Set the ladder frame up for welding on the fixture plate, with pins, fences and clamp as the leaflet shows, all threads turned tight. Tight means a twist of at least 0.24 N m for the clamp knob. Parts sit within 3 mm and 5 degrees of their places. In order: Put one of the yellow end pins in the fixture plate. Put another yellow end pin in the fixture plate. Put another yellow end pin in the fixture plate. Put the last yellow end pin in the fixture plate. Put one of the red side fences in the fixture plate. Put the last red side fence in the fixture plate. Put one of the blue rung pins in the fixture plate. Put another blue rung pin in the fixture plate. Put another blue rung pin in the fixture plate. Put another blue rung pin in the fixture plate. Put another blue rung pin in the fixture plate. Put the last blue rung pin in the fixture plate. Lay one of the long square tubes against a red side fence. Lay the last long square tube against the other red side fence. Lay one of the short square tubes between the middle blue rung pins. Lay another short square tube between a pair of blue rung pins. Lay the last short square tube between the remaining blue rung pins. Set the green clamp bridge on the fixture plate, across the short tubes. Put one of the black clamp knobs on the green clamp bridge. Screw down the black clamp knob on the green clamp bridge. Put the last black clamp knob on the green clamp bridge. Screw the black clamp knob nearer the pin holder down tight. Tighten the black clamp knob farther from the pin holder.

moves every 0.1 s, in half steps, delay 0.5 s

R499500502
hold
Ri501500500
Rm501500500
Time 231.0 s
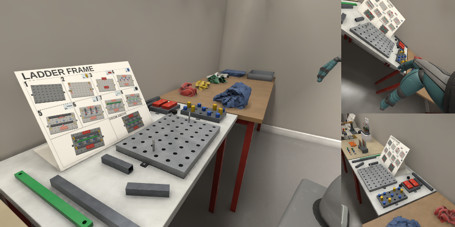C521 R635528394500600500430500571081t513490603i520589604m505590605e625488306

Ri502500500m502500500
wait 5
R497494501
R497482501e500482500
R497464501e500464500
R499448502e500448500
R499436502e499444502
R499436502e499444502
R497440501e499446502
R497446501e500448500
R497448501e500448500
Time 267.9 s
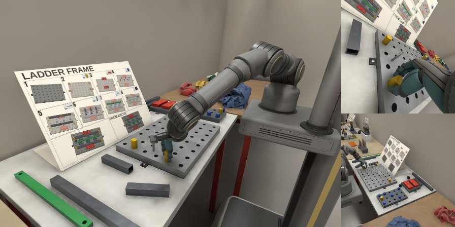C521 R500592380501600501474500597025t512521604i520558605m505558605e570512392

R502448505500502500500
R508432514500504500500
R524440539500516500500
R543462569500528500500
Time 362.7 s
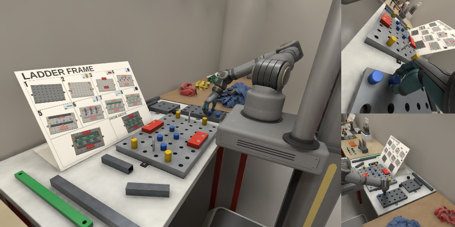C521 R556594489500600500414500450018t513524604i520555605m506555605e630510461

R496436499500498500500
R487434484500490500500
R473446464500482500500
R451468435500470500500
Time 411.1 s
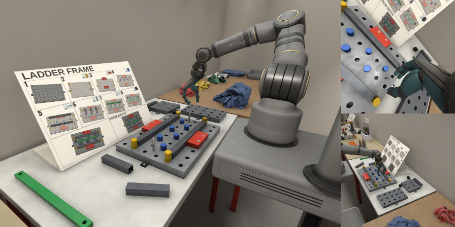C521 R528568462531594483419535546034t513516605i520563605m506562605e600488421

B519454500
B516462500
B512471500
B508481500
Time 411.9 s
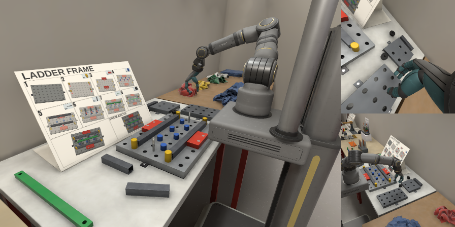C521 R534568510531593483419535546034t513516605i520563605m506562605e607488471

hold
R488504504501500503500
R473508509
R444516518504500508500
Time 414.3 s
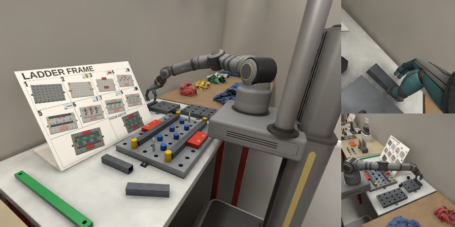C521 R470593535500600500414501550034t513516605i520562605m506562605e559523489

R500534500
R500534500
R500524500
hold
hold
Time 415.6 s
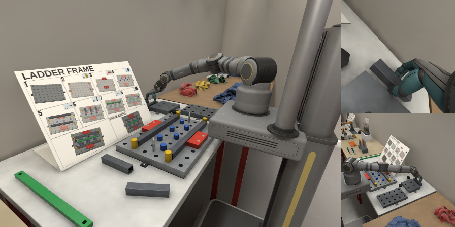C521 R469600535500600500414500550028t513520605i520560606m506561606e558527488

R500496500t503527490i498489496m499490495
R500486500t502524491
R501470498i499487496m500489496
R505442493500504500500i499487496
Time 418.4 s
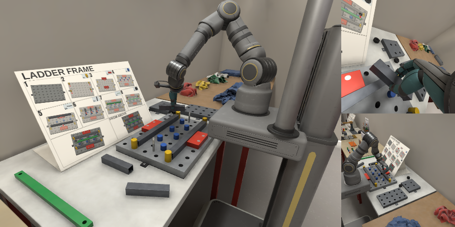C521 R505574452499600501513499599019t513524604i520556605m506557605e554476458

R502544477498514499500
R500526494
Rt504523491
R500500500
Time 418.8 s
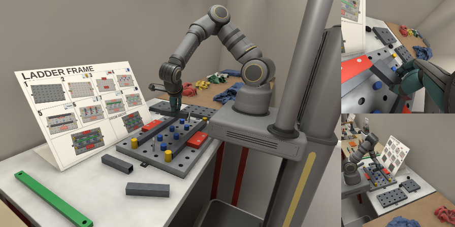C521 R507575432499600501540500592019t513524604i520556605m506557605e543482453

hold
hold
R502504501498504495500
R502510501496508492500
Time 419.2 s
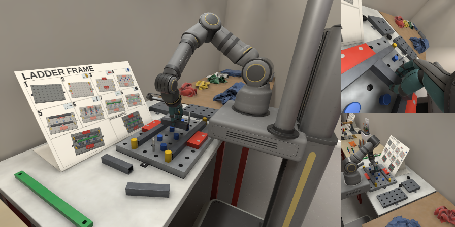C521 R507583426500600500549500587019t513524604i520556605m506557605e536489451

R502516501
R499516502499504496500
R497512503
R497508503500500500500
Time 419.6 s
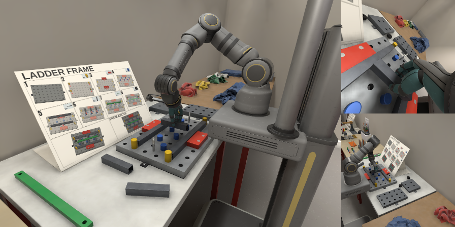C521 R507583426500600500549500587019t514524604i520556605m506556605e536489451

R499506504501500503500
R501506503502500505500
R504510499504500508500
R504512499504500508500
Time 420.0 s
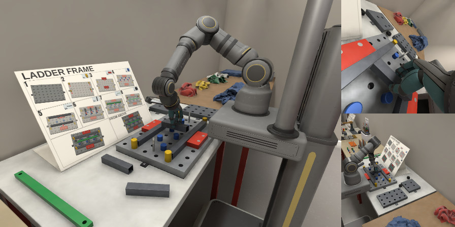C521 R507586426504600499553499585019t514524604i520556605m506556605e534491451

R504508499504500508500
hold
hold
hold
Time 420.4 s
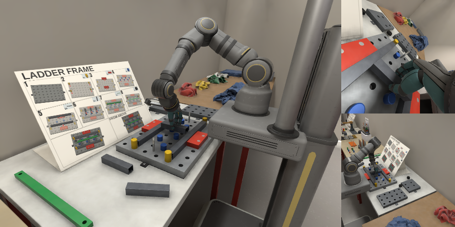C521 R507587426503600499553499585019t514524604i520556605m506556605e533492451

R499510502499498497500t502523492
R499522502
R499524502499496497500
R499518502t501518494i499490497m499492497
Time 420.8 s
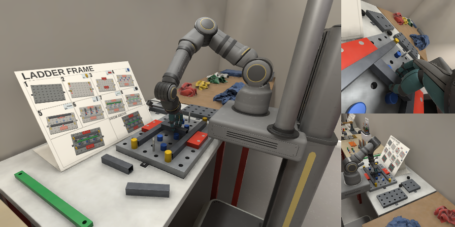C521 R507589426499600501553499585019t514524604i520556605m506556605e533492450

Rt500506498i500497499m500497499
R502502501500500500500t500499500i500501500m500501500
Rt500499500i500501500m500501500
Rt500498500i500502500m500502500
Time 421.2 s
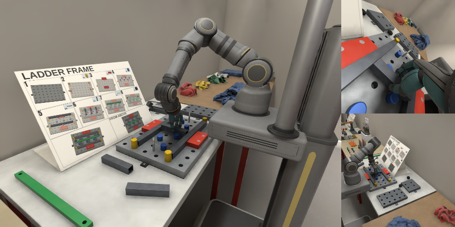C521 R507590426499600501552499585019t514524604i520556605m506556605e532493450

Rt500498500i500502500m500502500
Rt500493500i500506500m500506500
R499500502t500494500i499505500m500505500
Rt500496500i499503500m500503500
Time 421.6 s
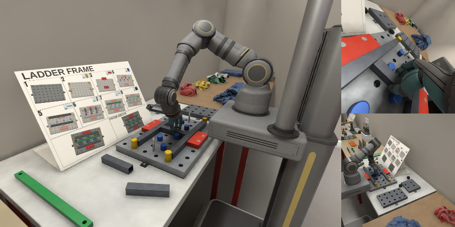C521 R507593426500600501551499586023t513522604i521557605m506558605e531495449

hold
R501498503
R501490503
R502478501
R501456496500498500500
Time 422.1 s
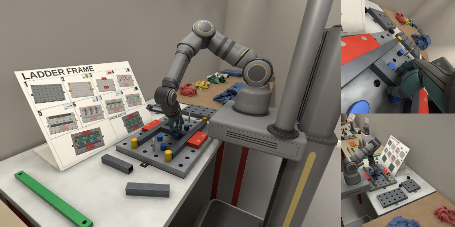C521 R507593426500600501551499586034t513517604i520563605m506563605e531495449

R501440485500494500500
R502444465500486500500e512476490
R507460441498474499500
R507474415499466497500
R509480399500460500500
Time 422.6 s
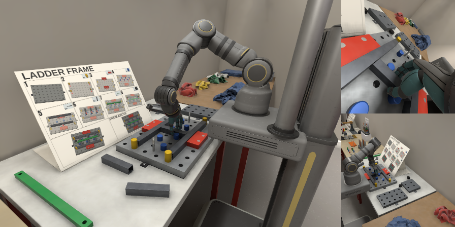C521 R507592426500600501551499586034t513516604i520563605m506563605e532494449

R509480388500458500500
R511480387498458499500
R510482397498462499500
R509484412498466499500
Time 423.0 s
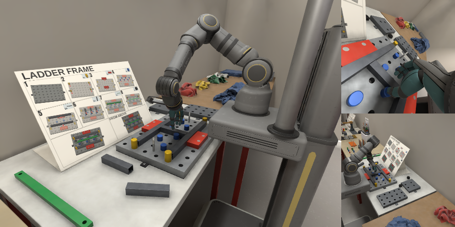C521 R508583421500600501545499589034t513516604i520563605m506563605e534490448

R507488434498476499500
R505492457498484499500
R501496479
R500498494499496502500
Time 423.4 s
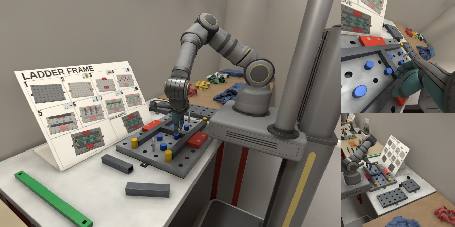C521 R509580402500600501522499598034t513516604i520563605m506563605e531490437

hold
hold
hold
B500508500
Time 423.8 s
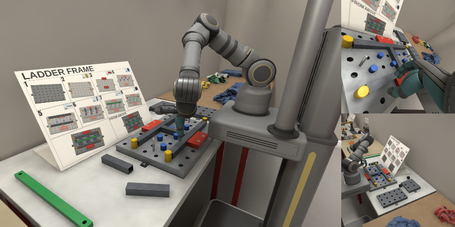C521 R511577389501600500505500600034t513516604i520563605m506563605e529492429

B500521500
B500537500
R498500495501500498500 B500550500
B500558500
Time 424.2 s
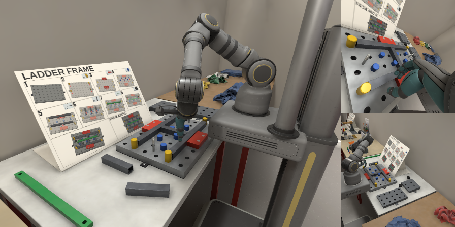C521 R510577388500600500504500600034t513516604i520563605m506563605e529492428

B500561500
R499500502 B500560499
B500555499
B500544500
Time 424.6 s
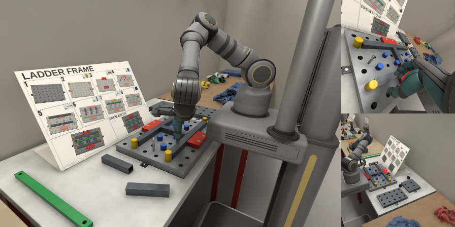C521 R507577382500600500504500600034t513516604i520563605m506563605e525492421

B500530500
B500514500
hold
hold
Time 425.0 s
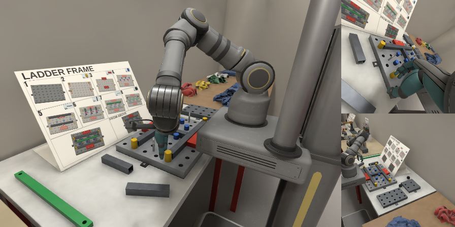C521 R495577361500600500504500600034t513516604i520563605m506563605e513492401

hold
hold
hold
hold
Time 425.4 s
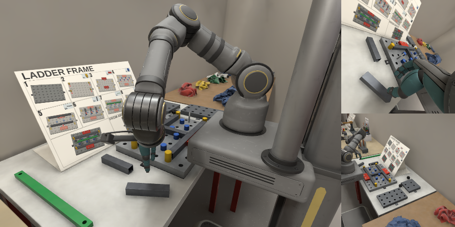C521 R488577349500600500504500600034t513516604i520563605m506563605e507492389

R501512503
R501530503
R501558503
R501578503
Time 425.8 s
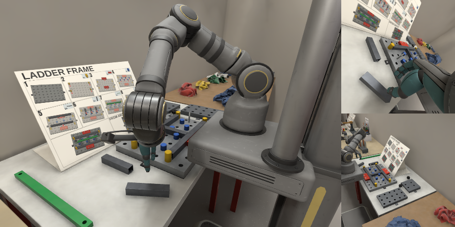C521 R488577349500600500504500600034t513516604i520563605m506563605e507492389

R501576503
R501558503
R501532503
hold
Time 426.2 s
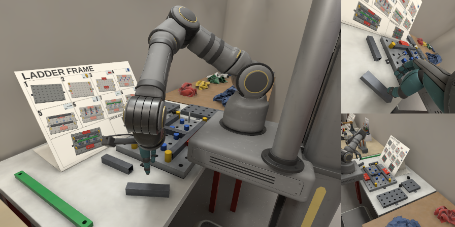C521 R488580349500600500504500600034t513516604i520563605m506563605e506493389

R499502502
hold
hold
R499510502
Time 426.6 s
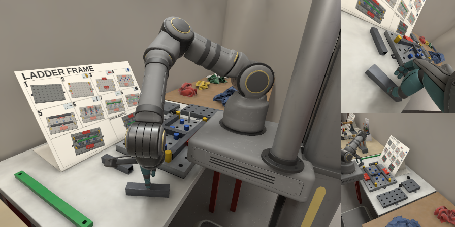C521 R488592350501600500504500600034t513516604i520563605m506563605e503500386

R499524502
R499534502
R499534502499500502500
R501522503
R501510503
hold
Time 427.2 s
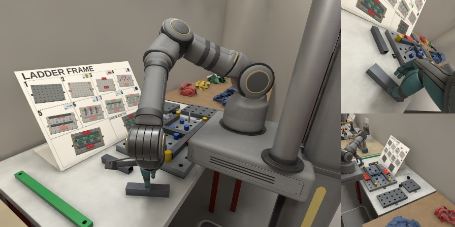C521 R488594350500600500504500600034t513516604i520563605m506563605e502501385

Rt500504500i500497500m500498500
Rt500506500i500495500m500495500
hold
Rt499505500i500495500m500495500
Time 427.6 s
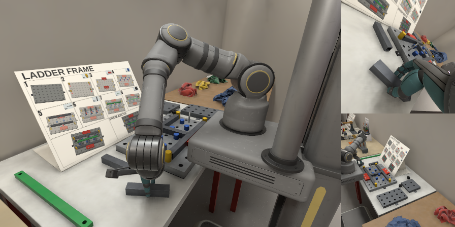C521 R488599350500600500504500600034t513516604i520563605m506563605e501504384

Rt499504500i500495500m500495500
Rt500499500i500495500m500495500
Rt500501500i500499500m499500500
Rt501510497i500496498m499497498
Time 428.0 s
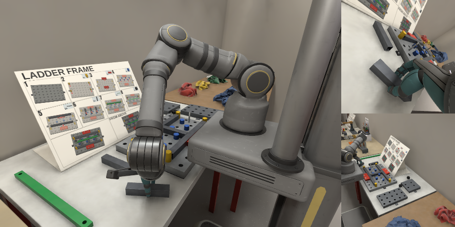C521 R488600350500600500504500600028t513520604i520560605m506560605e501504384

Rt502521494i499493498m499494497
Rt502526491i499489497m500490496
Rt502523491
R499486502t502523492i498487496m500489496
R501470504
R502446518500502500500m499488496
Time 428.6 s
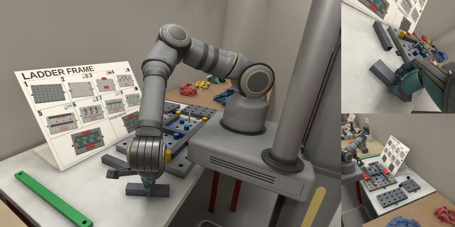C521 R488600350500600500504500600021t513522604i520556605m505556605e501504384

R505426538500508500500
R508420571500516500500e532436571
R512424600500524500500
R515434623500528500500
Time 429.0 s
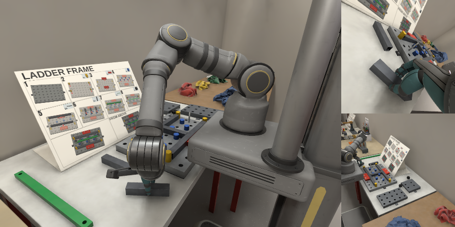C521 R488599350500600500504500600019t513524604i520556606m506556605e501504384

R517440630501528498500
R516444631501528498500
R516448631501530498500
R516460636500534500500
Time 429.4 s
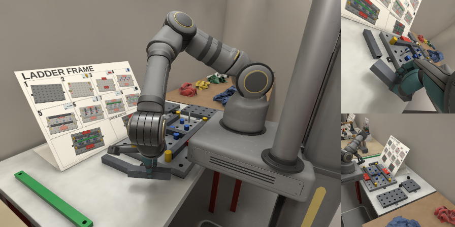C521 R489587357499600500509500600019t513524604i519556605m506556605e504496390

R518480632500538500500e572468554
R516516614503532499500e538496548
R511546587503526499500
R507556551503516499500
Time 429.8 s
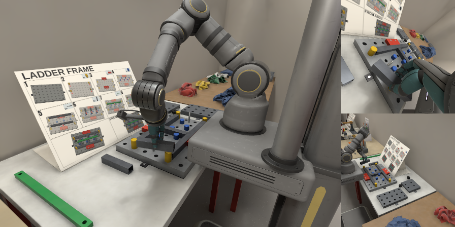C521 R492577379500600499526501597019t513524604i519556605m506556605e515484406

R502548524500510500500
R501528509
hold
hold
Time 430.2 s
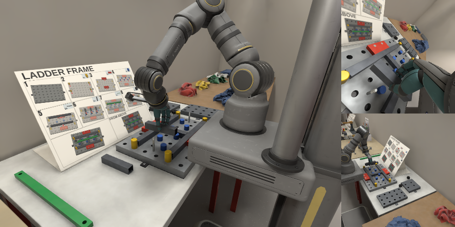C521 R494575400500600499545501590019t513524604i519556605m506556605e528477416

hold
R500502500506500506500
R500508500511500510500
R500514500511500510500
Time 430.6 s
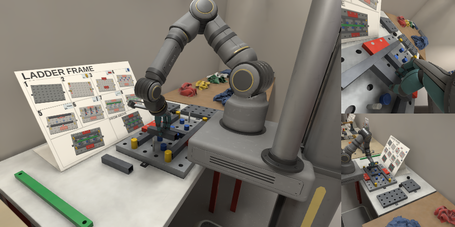C521 R495583405500600500550500587019t513524604i519556605m506556605e525482420

R501516498
R503512499
R504508499
R502506501497500497500
R499508502496500494500
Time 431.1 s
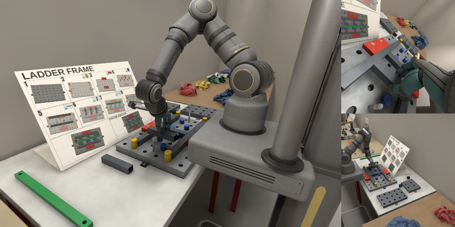C521 R494584405497600503550499587019t513524604i519556605m506556605e524482419

R497510503495500492500
R497510503496500492500
R499508504498500495500
hold
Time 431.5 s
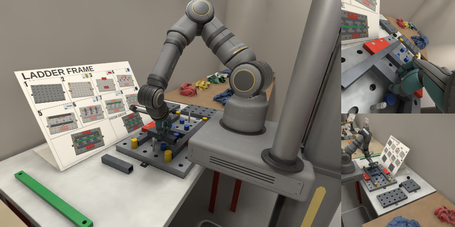C521 R495586405495600505550498587019t513524604i519556605m506556605e522483418

hold
hold
R500508500
R500520500
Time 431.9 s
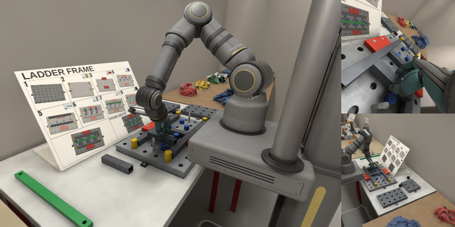C521 R495588405499600503550498587019t513524604i519556605m506556605e521485419

R500522500498500499500
R500518500t501517494i499490497m499491496
Rt500506499i500497499m500497499
Rt500499500i500501500m500501500
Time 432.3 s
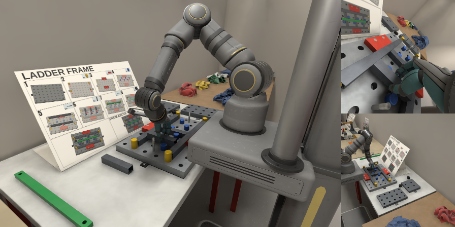C521 R494589405500600502550498587019t513524604i519556605m506556605e520486419

Rt500499500i500502500
Rt500499500i500502500m500502500
Rt500498500i500502500m500502500
Rt500494500i500505500m500506500
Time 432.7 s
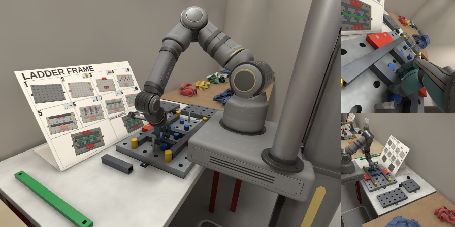C521 R494592405500600502550498587020t513524604i519556605m505556605e518488420

Rt500494500
Rt500496500m500503500
hold
R501498503
R501488503
R501474503
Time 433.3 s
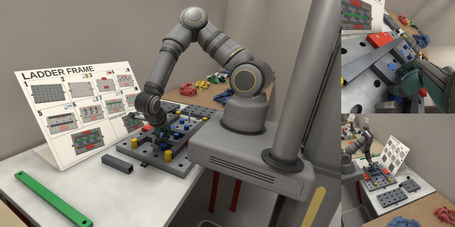C521 R494593405500600502550498587027t513520605i520559606m506560605e518488420

R500448500
R496426499
R480416486
R458424470e512480483
R431458451500498500500e471516481
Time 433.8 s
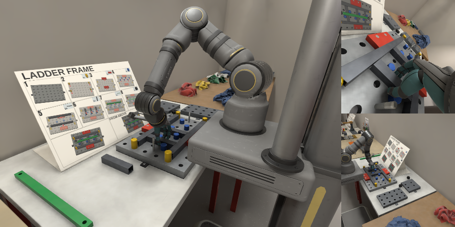C521 R494592405500600502550498587034t513516605i520563606m506563605e519488420

R412494438498498499500e436548477
R402524430498496499500
R401540428
R401546428
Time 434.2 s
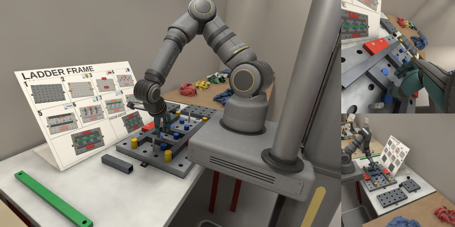C521 R494581404500600502550499587034t513516605i520563606m506563605e524481418

R405548429499498502500
R414552437
R431554451499498504500
R454550468
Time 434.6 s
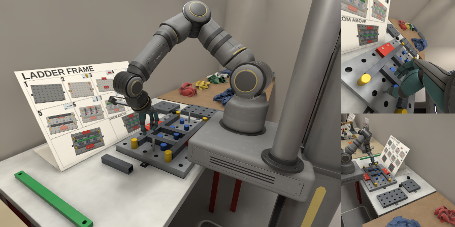C521 R480577394500600501549499587034t513516605i520563606m506563605e516487414

R476538485
R491524497499498502500
hold
hold
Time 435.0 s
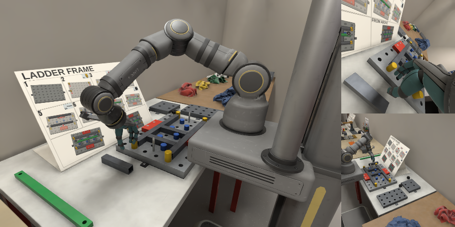C521 R464585382501600501548499588034t513516605i520563606m506563605e504501403

hold
hold
R502510501
R502524501
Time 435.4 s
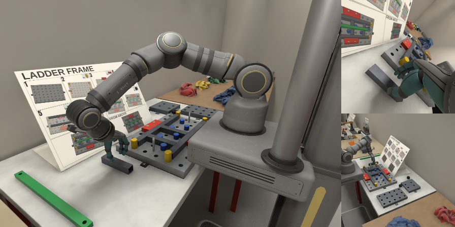C521 R457593378500600501548499588034t513516605i520563606m506563605e500509398

R502534501498500499500
R501534503
R501522503
hold
hold
